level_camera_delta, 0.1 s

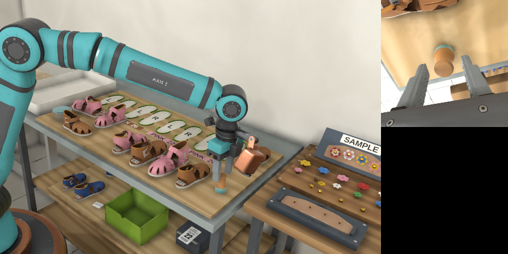R 133 601 903, 0 100 0, 67 0 74, 46. Base. Camera 675, 3 45 89, 100 -7 0

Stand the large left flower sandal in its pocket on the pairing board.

R484459522500526500534 B500500500
